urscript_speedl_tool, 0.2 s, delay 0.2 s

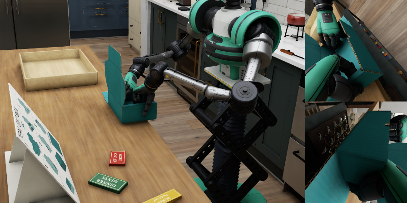R -143 680 1639, -73 64 -23, 32 2 -95, 0, tips 15 39 124, 21 51 126, 3 51 124, -12 50 121, -28 49 109. L -22 661 1460, -17 97 -20, 38 -12 -92, 4, tips 15 -33 124, 23 -52 122, 5 -52 122, -11 -48 63, -22 -41 51. Base. Camera 1552, 1 39 92, 100 -2 0

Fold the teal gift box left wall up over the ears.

speedl(in_tool([0.000, 0.000, 0.000, 0.00, 0.00, 0.00]), a=5) # right
rq_move(255) # right
set_thumb([0.000, 0.000, 0.000]) # right
set_index([0.000, 0.000, 0.000]) # right
set_middle([0.000, 0.000, 0.000]) # right
set_ring([0.000, 0.000, 0.000]) # right
set_little([0.000, 0.000, 0.000]) # right
speedl(in_tool([0.008, -0.002, 0.042, 0.03, -0.01, 0.00]), a=5) # left
rq_move(255) # left
set_thumb([0.000, 0.004, 0.005]) # left
set_index([0.000, 0.000, 0.000]) # left
set_middle([0.001, -0.004, 0.005]) # left
set_ring([0.000, 0.000, 0.000]) # left
set_little([0.000, 0.000, 0.000]) # left
set_base([0.000, 0.000, 0.00])
